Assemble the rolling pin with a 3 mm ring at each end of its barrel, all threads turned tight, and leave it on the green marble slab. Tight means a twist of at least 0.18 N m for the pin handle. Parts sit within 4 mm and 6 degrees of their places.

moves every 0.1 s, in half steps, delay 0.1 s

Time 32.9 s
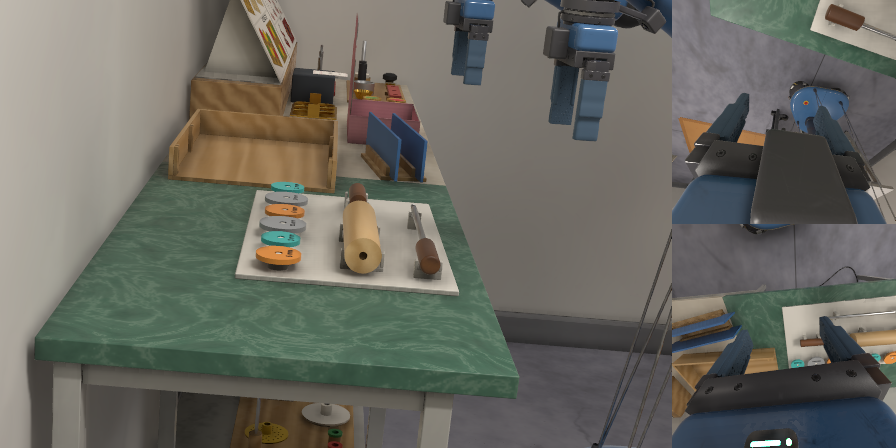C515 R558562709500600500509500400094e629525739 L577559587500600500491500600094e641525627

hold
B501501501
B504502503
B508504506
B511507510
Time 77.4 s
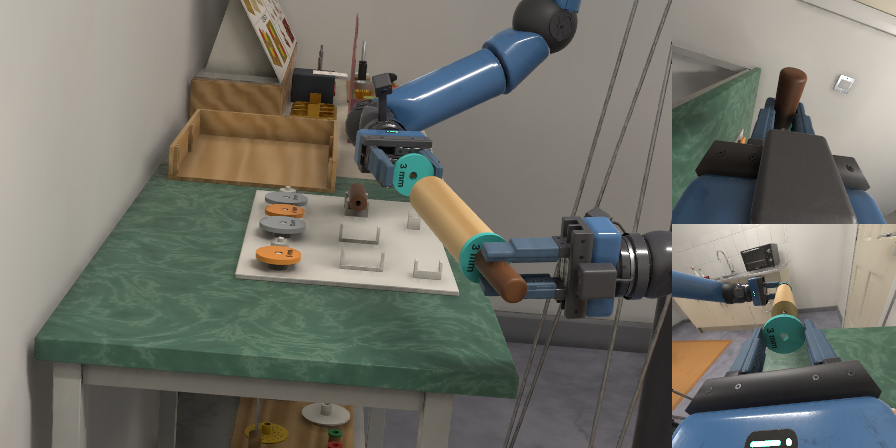C515 R530579591522508403402500478054e581533675 L543584518401508493492401491027e637533577

R510502457
R509502467
R506502477
R504500482
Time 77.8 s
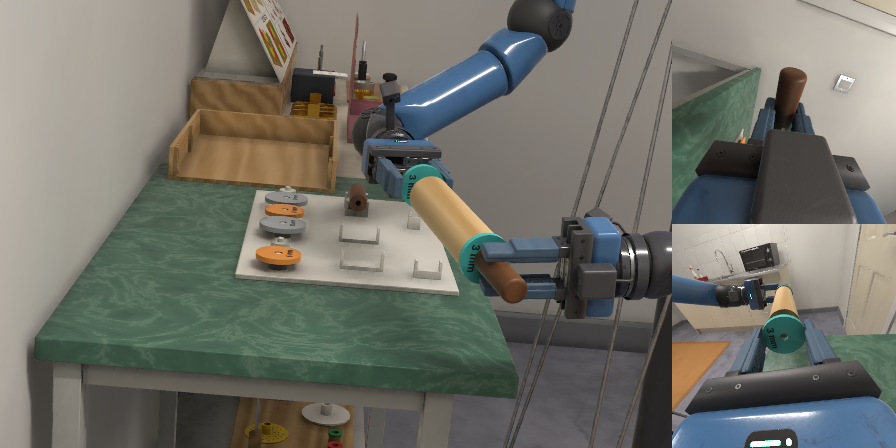C515 R533580581522508403402500478054e579533672 L543584518401508493492401491027e637533577

R506500483
R506500483
R503500484
R504500487
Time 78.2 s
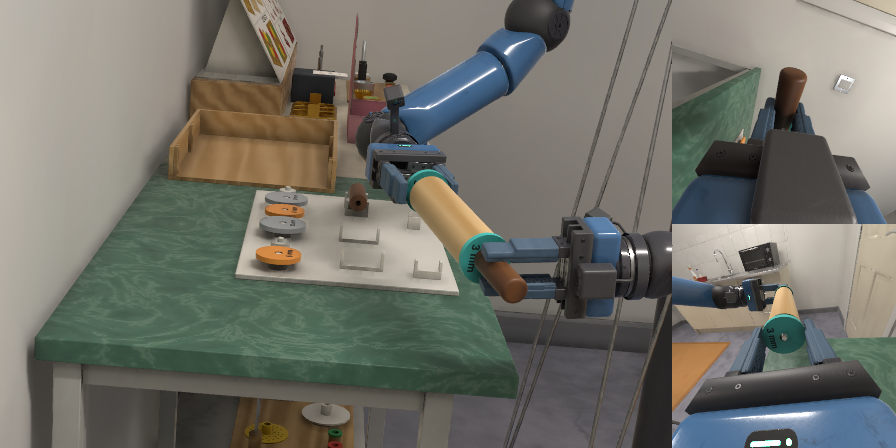C515 R534580576521508403402500479054e578533671 L543584518401508493492401491027e637533577

R503500492
R501500496
hold
hold
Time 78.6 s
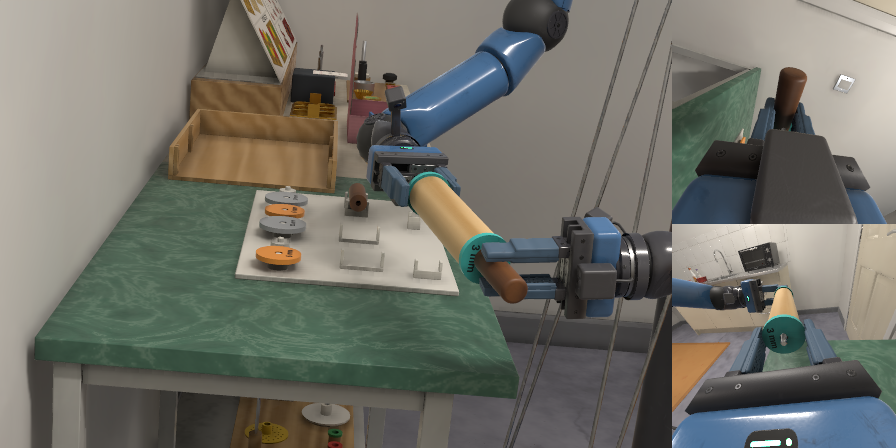C515 R534580574521508403402501479054e577532670 L543584518401508493492401491027e637533577

R502498501499500502518
hold
hold
hold
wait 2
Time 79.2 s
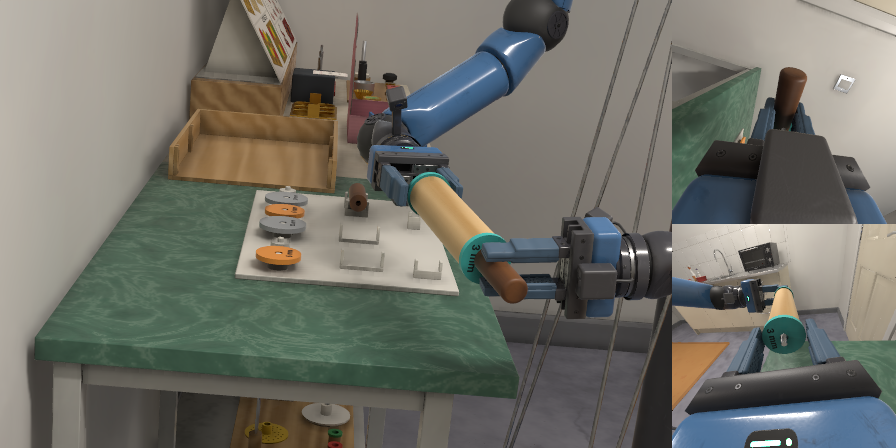C515 R534580574521508403402500479066e577532670 L543584518401508493492401491027e637533577

hold
hold
R495498528
R487498557503500499472
R484504579513502500500
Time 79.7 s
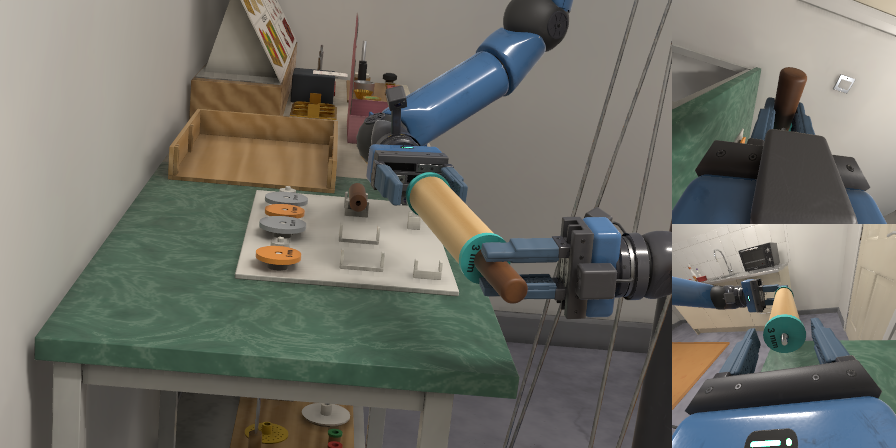C515 R534580576521508403402500478072e578533671 L543584518401508493492401491027e637533577

R484508592524502504500
R486512599532504505500
R486516599535506503500
R486518597535504503500
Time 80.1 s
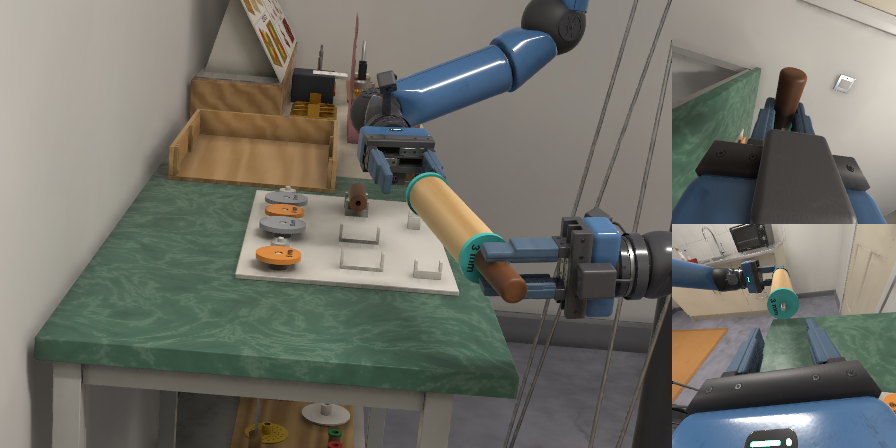C515 R530582596519524405402501481053e587533677 L543584518401508493492401491027e637533577

R484518598537504504500
R483518600537506504500
R485518600537504504500
R484516602536504506500
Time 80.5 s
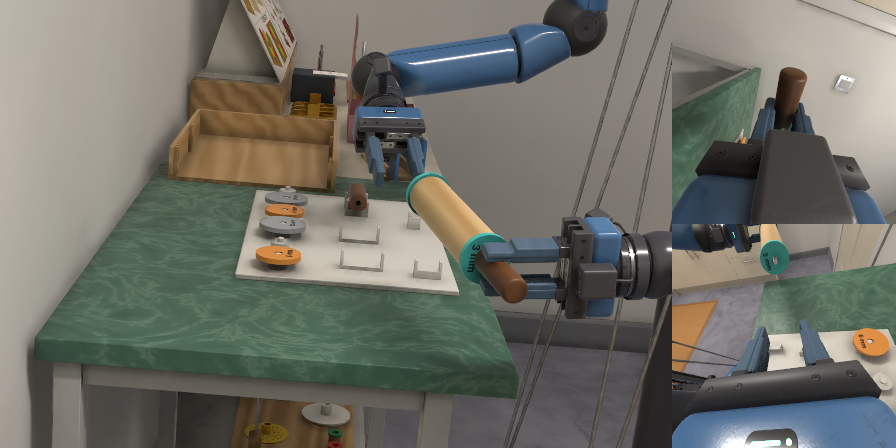C515 R527586618514549414401504486044e594533678 L543584518401508493492401491027e637533577

R484516602536504506500
R484516602539504505500
R482516604539504505500
R482514604537504504500
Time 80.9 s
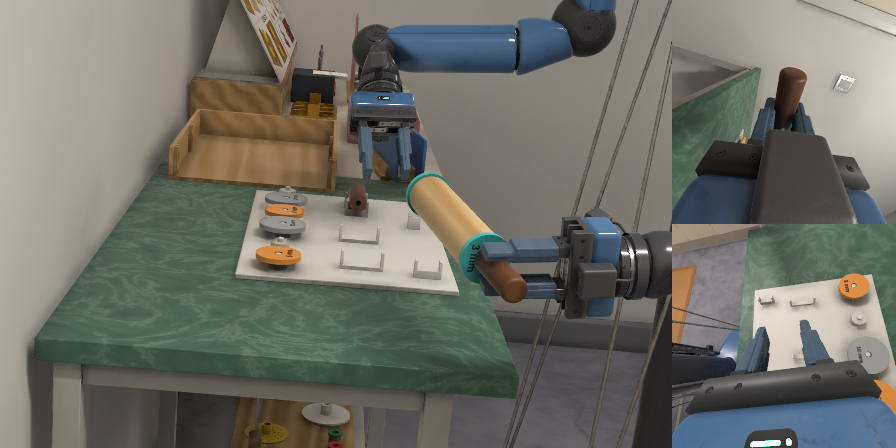C515 R523590643509573433401504490044e597533676 L543584518401508493492401491027e637533577

R484514604537506504500
R484514604539506505500
R483514606539504505500
R483512606537504504500
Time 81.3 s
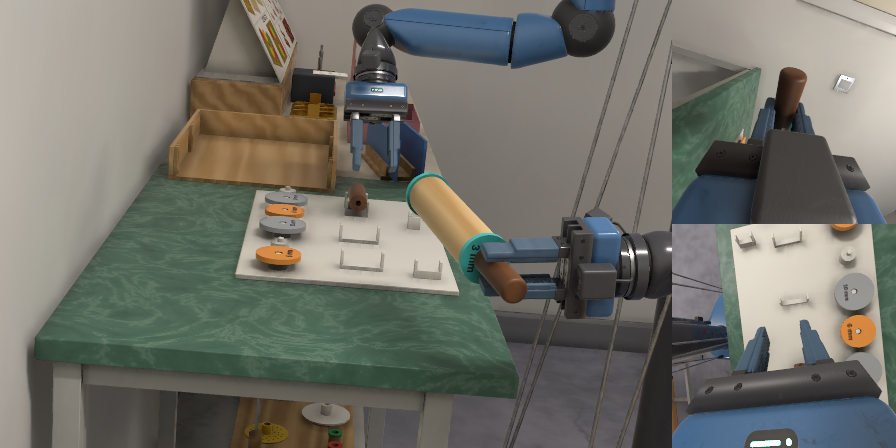C515 R520593666504589455400503496044e595533675 L543584518401508493492401491027e637533577

R484512604536504506500
R485512588532502505500
R488512568527502503500
R492514542516502503500
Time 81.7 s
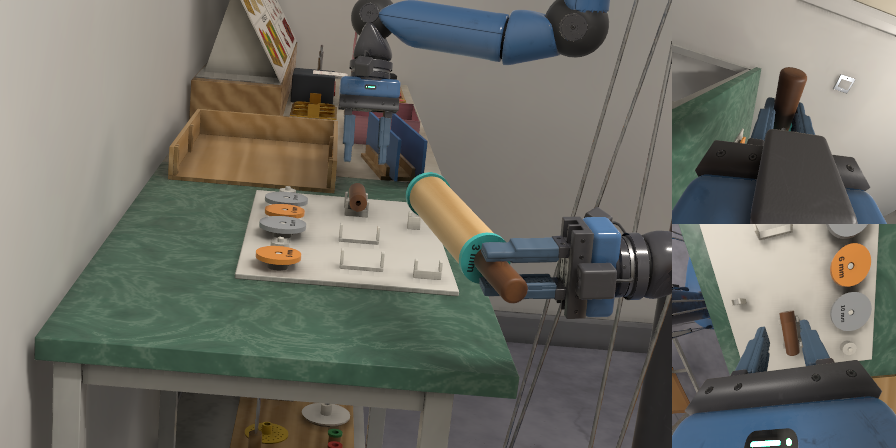C515 R517596687501597478400501499044e593533675 L543584518401508493492401491027e637533577

R498514518
R499510504502500501500
R500506500
hold
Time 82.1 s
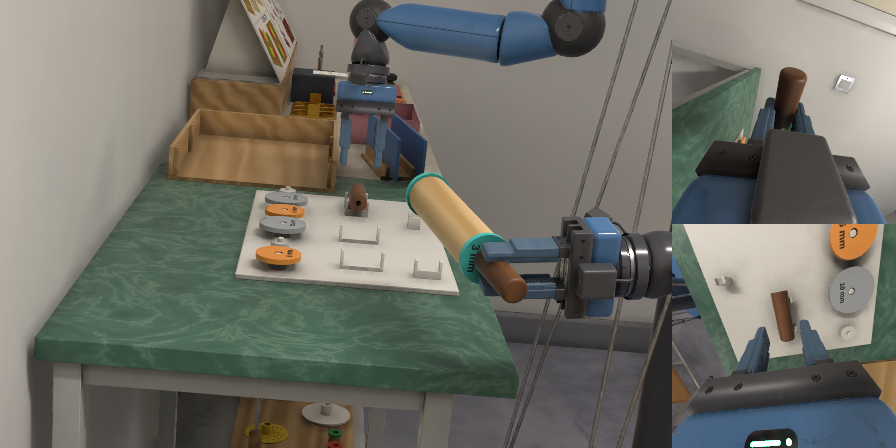C515 R516598690500598482400500500044e592533675 L543584518401508493492401491027e637533577

hold
hold
R501518496
R501536492
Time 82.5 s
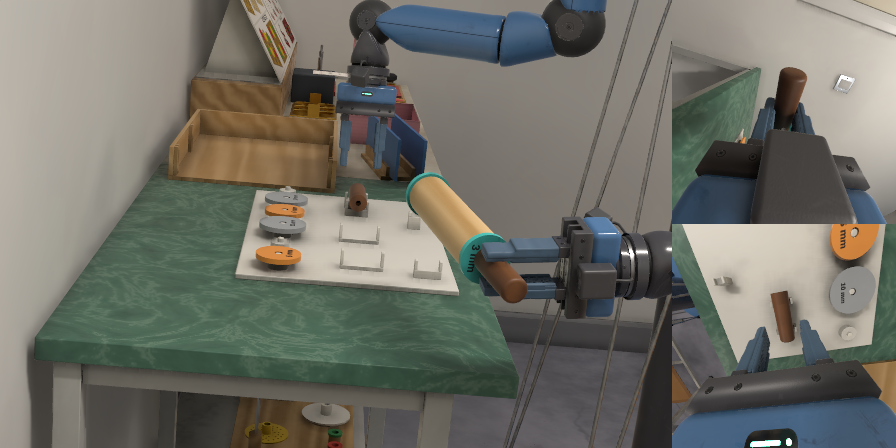C515 R516599690500598482400500499044e592533675 L543584518401508493492401491027e637533577

R501546490
R501550490
R501542492
R500530494
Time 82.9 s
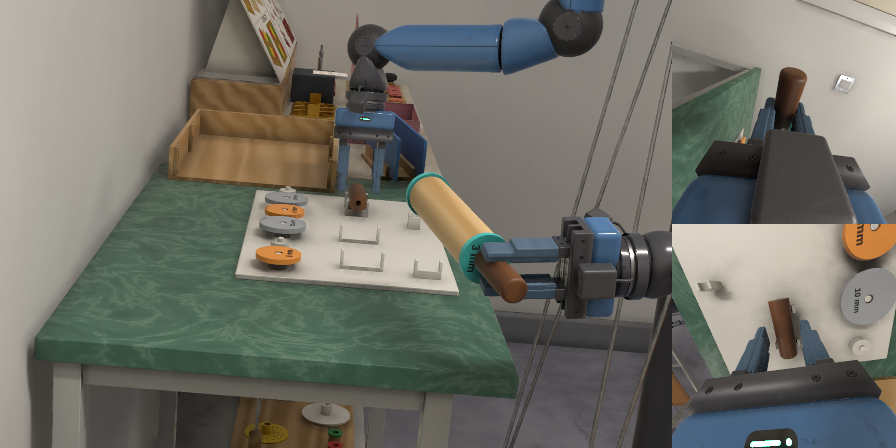C515 R517611688500598482400500499044e591533676 L543584518401508493492401491027e637533577

R501518498
R500510500
R500504500
hold
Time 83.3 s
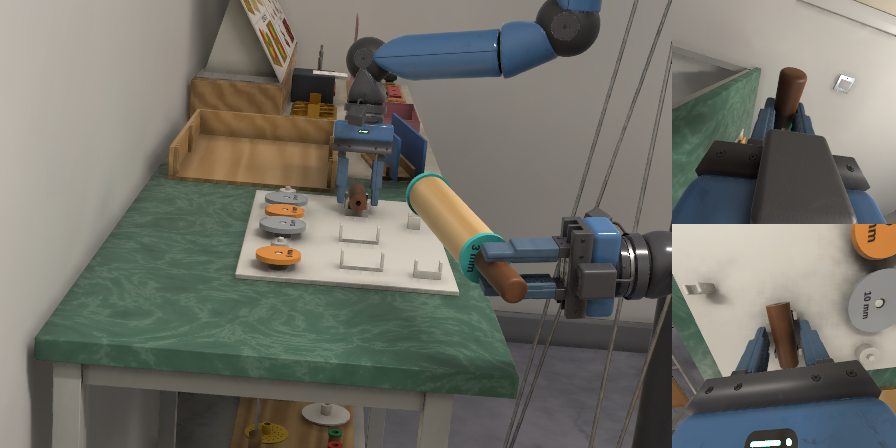C515 R517614687500598482400500499044e590533676 L543584518401508493492401491027e637533577

hold
R502500501500500500460
R502500501500500500460
R500498500500500500460
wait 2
R501500503500500500469
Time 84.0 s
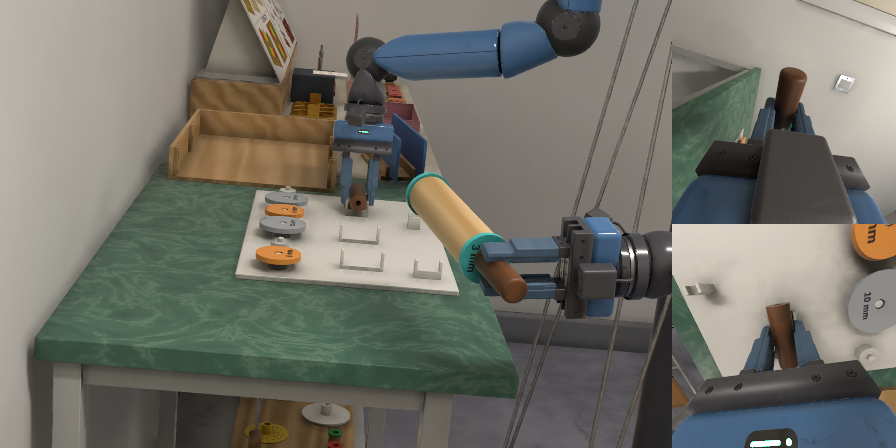C515 R517614687500598482400500499027e590533676 L543584518401508493492401491027e637533577

hold
hold
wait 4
R500484500
R502468494
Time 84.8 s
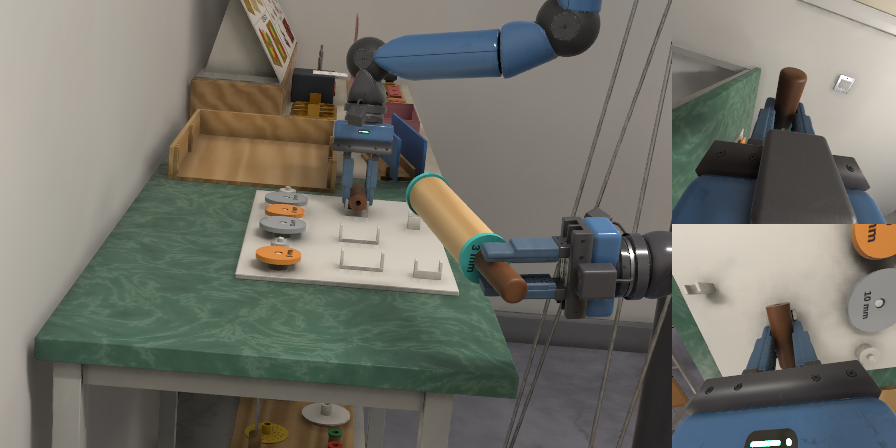C515 R517614687500598482400500499026e590533676 L543584518401508493492401491027e637533577

R506460470500498506500
R509462442500496513500
R511464419499494515500
R512468407498492518500
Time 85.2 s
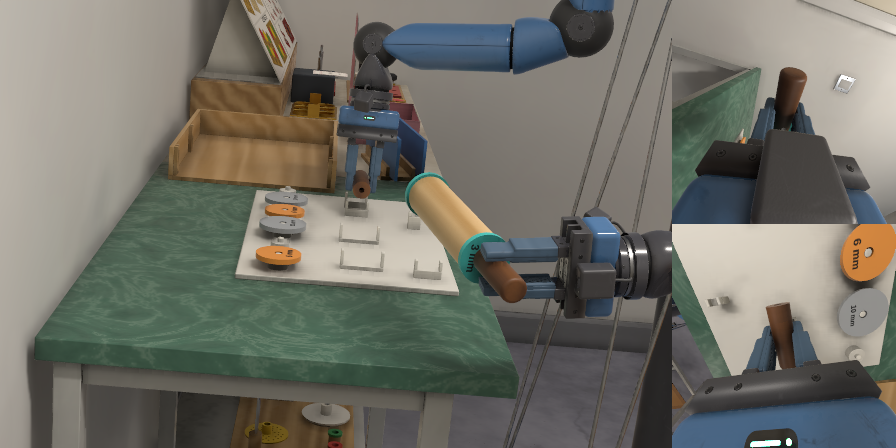C515 R518605678494598483400494497026e600532675 L543584518401508493492401491027e637533577

R513470401499492521500
R513472401497492520500
R513472401497492520500
R513470401497492520500
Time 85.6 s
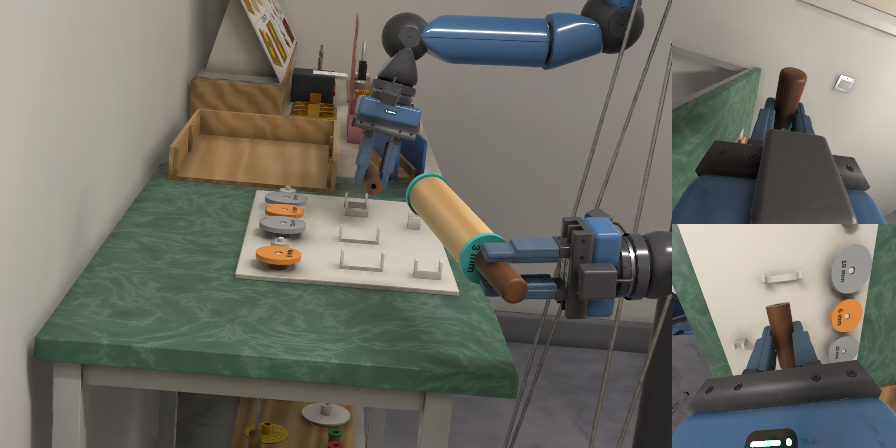C515 R520599656481597482403479491026e610530683 L543584518401508493492401491027e637533577

R513470399498492518500
R513470399498494518500
R511470398497492520500
R511470398497492520500
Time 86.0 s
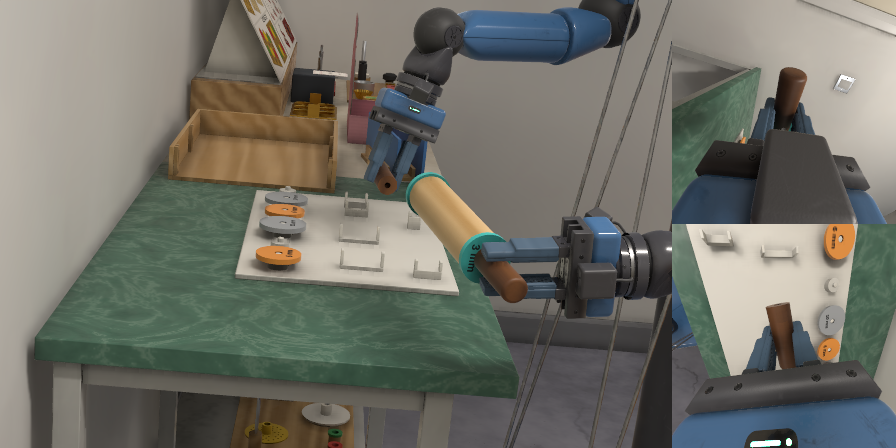C515 R523593637470593481407467487026e608530690 L543584518401508493492401491027e637533577

R513470399498492518500
R513470399498492518500
R513470401500492519500
R513470405500492519500
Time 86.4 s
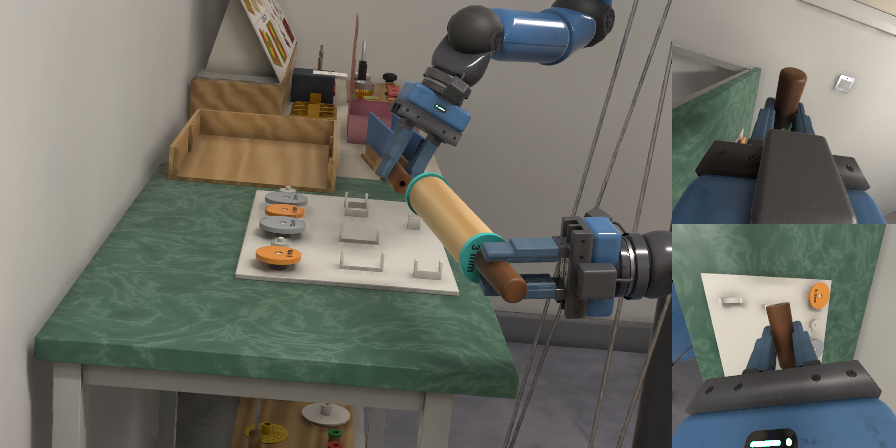C515 R525586612456587478415452481026e595532690 L543584518401508493492401491027e637533577

R512476422499494515500
R510482440499496510500
R506490464498498506500
R504498482
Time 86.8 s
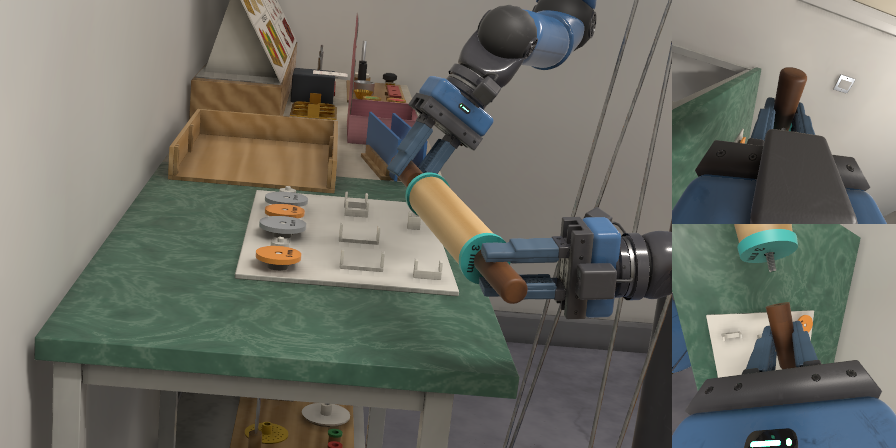C515 R527581597448582477420443478026e590533684 L543584518401508493492401491027e637533577

R504500489
R503500491
R502500494
R501500496
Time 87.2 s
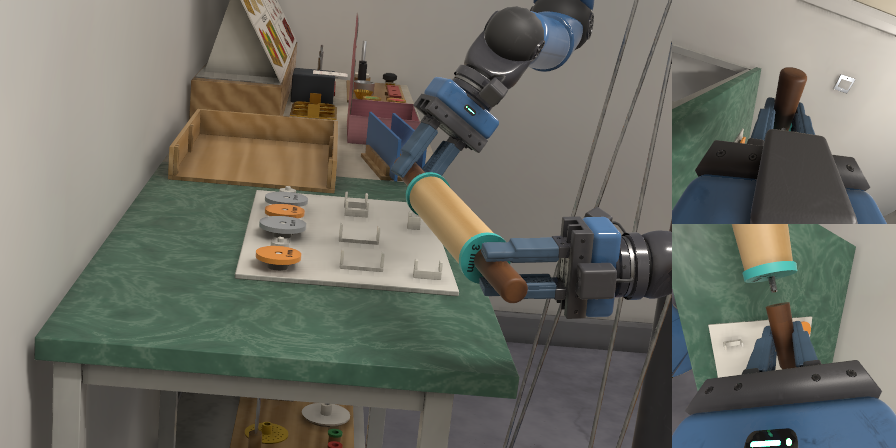C515 R528581593447582476421443478026e589533682 L543584518401508493492401491027e637533577

R501500496
hold
hold
hold
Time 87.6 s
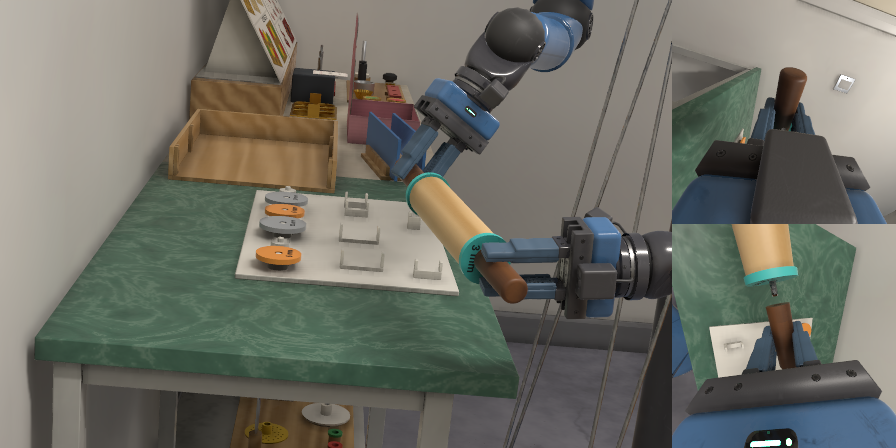C515 R528581592448582476421443478026e588533681 L543584518401508493492401491027e637533577

R503498499
R501498496
R502500494
R503500492
R503500492
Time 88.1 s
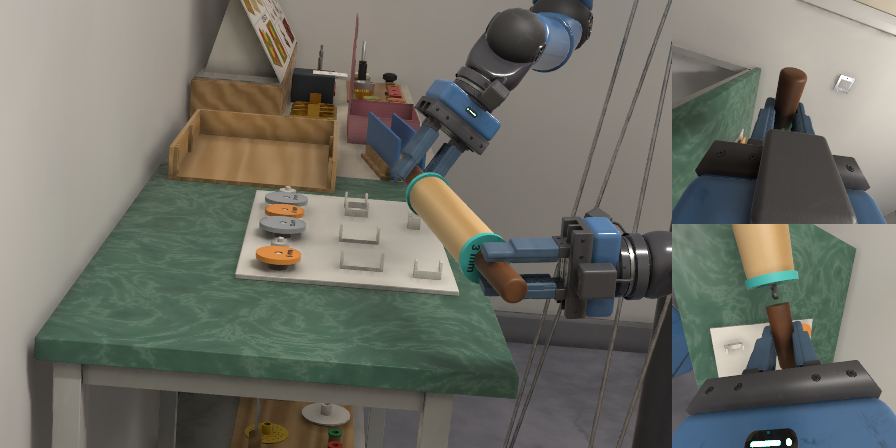C515 R528581591448582476421443478026e588533680 L543584518401508493492401491027e637533577

R503500492
R503500491
R503500491
R503500491
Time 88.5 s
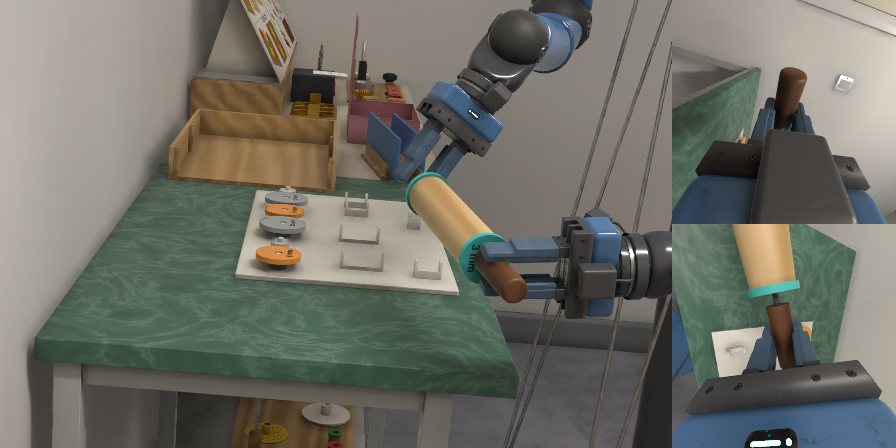C515 R529581589448582476421443478026e588533679 L543584518401508493492401491027e637533577

R503500491
hold
R501498496
hold
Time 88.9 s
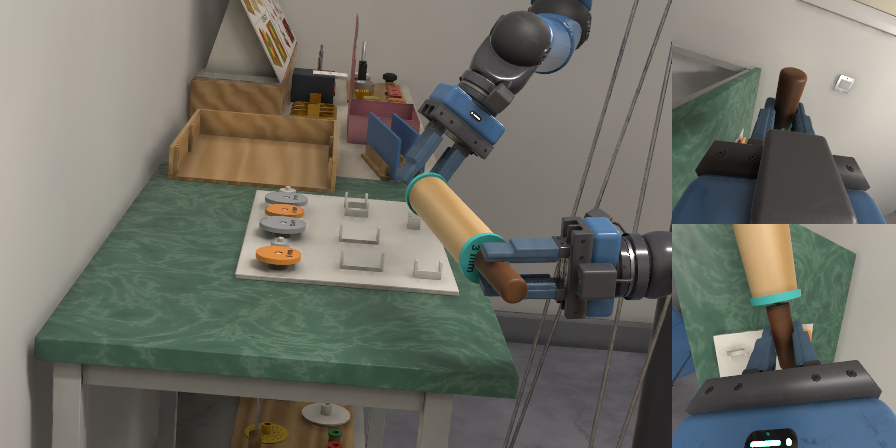C515 R529582587448582476421443478026e587533677 L543584518401508493492401491027e637533577

hold
hold
R502500501500500500523
hold
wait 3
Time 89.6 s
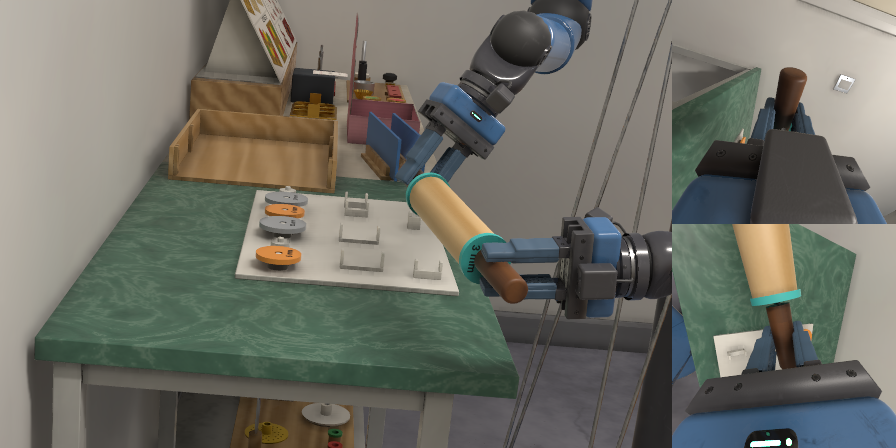C515 R529582587448582476421443478034e587533677 L543584518401508493492401491027e637533577

hold
hold
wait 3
R500500500494496498500
R500500500486490497500
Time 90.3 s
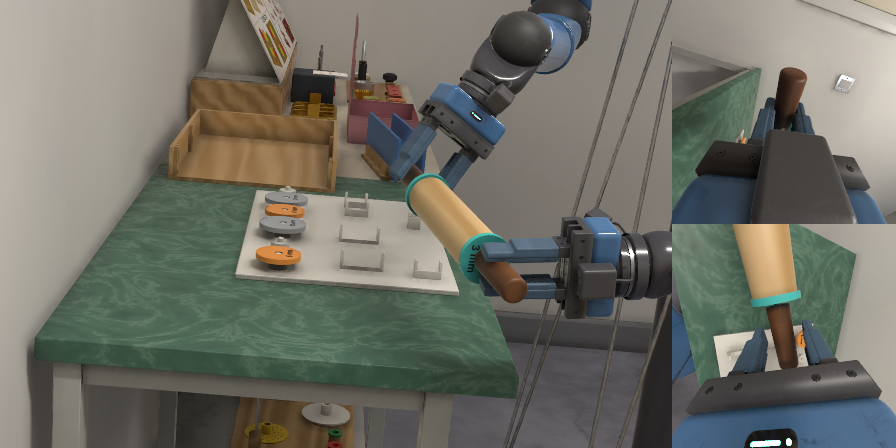C515 R529582587448582475421443478049e587533677 L543584518401508493492401491027e637533577

R500502500479484495500
R501502498473480491500
R501500498471480492500
R501500498469478492500
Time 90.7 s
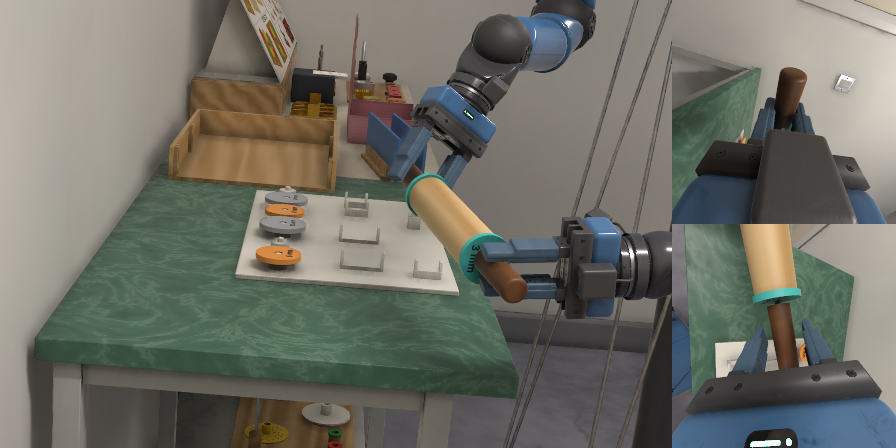C515 R529582587456578456421443478049e590533683 L543584518401508493492401491027e637533577

R503502499469478492500
R503500499471480492500
R501498496471480492500
R501498496471478492500
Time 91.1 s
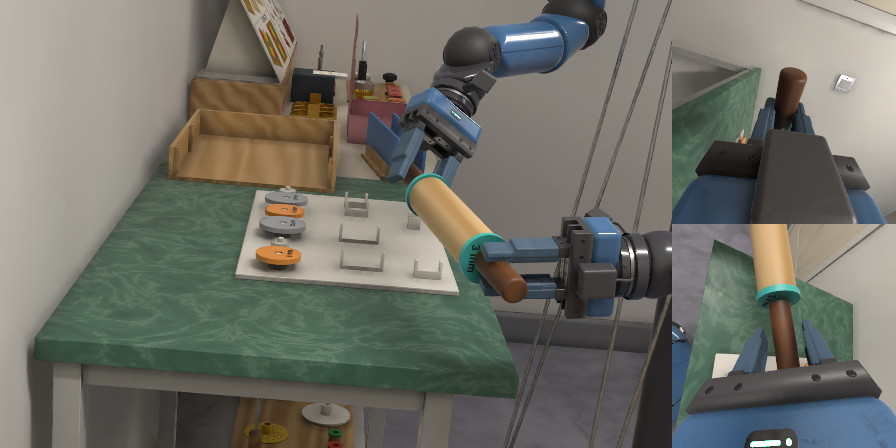C515 R529582586472566430421443478049e596532688 L543584518401508493492401491027e637533577

R503498497471478492500
R504498495469478492500
R504496495469478492500
R506494496469478492491
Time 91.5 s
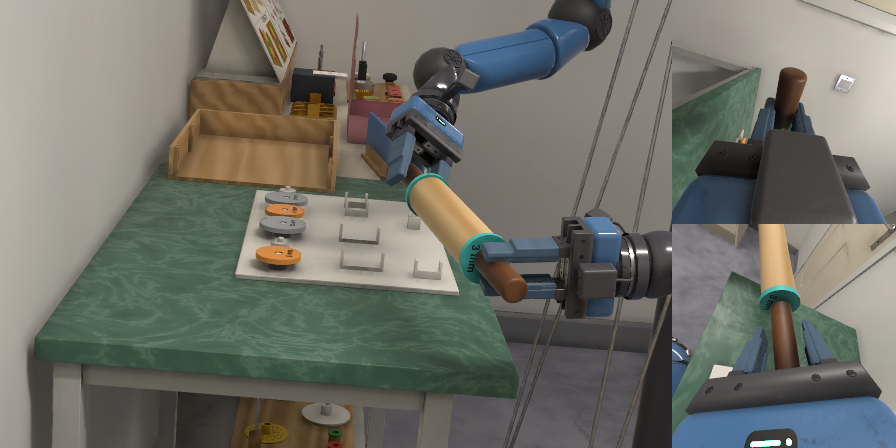C515 R530582585488549414421443478049e597532685 L543584518401508493492401491027e637533577

R506494496471478492500
R506494496471478492500
R506492496469478492500
R505492497472478490500
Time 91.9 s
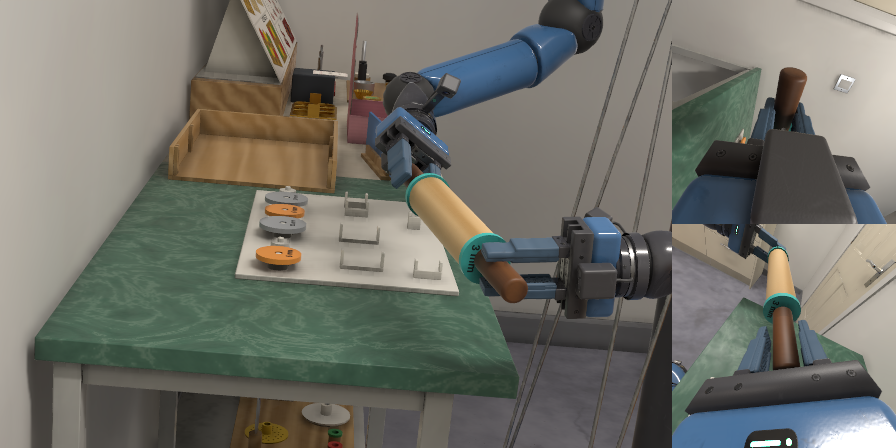C515 R531581584506528404421443478040e590533679 L543584518401508493492401491027e637533577

R504492499473480491500
R506494500473482493500
R506494500480486495500
R503494499489490496500
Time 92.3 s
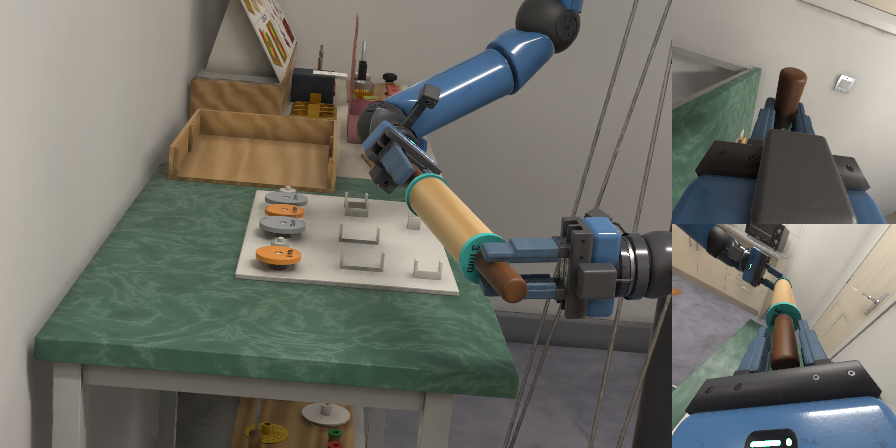C515 R531580584520509402421443479040e581533674 L543584518401508493492401491027e637533577

R502498501494494498500
hold
hold
hold
R502500501500500500460
